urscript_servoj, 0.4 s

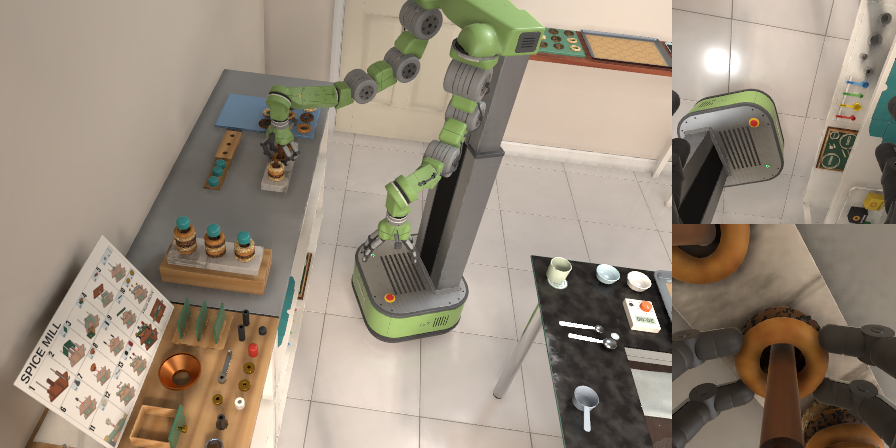R joints -13 17 43 41 136 125 20, 586 -79 42, -1 0 -100, -64 77 0, 41, tips 18 -30 130, 18 27 130, -18 25 130, -18 -27 130. L joints 44 -24 69 65 124 143 -113, 350 458 62, 0 0 -100, 97 -23 0, 126, tips 18 74 147, 18 -74 147, -18 -74 147, -18 74 147. Torso joints 765. Base. Camera 878 1526 1311, -22 -68 -70, -97 25 7
servoj([-0.2298, 0.2932, 0.7435, 0.7139, 2.3762, 2.1844, 0.3418]) # right
rq_move(173) # right
set_thumb([0.018, -0.030, 0.130]) # right
set_index([0.018, 0.027, 0.130]) # right
set_middle([-0.018, 0.025, 0.130]) # right
set_ring([-0.018, -0.027, 0.130]) # right
servoj([0.7691, -0.4254, 1.2063, 1.1415, 2.1677, 2.4876, -1.9741]) # left
rq_move(0) # left
set_thumb([0.018, 0.074, 0.147]) # left
set_index([0.018, -0.074, 0.147]) # left
set_middle([-0.018, -0.074, 0.147]) # left
set_ring([-0.018, 0.074, 0.147]) # left
set_torso([0.765])
set_base([0.000, 0.000, 0.0000])

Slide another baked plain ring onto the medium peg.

servoj([-0.2285, 0.2963, 0.7369, 0.7138, 2.3807, 2.1765, 0.3453]) # right
rq_move(202) # right
set_thumb([0.018, -0.029, 0.130]) # right
set_index([0.018, 0.025, 0.130]) # right
set_middle([-0.018, 0.023, 0.130]) # right
set_ring([-0.018, -0.025, 0.130]) # right
servoj([0.7686, -0.4245, 1.2059, 1.1407, 2.1676, 2.4875, -1.9736]) # left
set_base([0.000, 0.000, 0.0001])
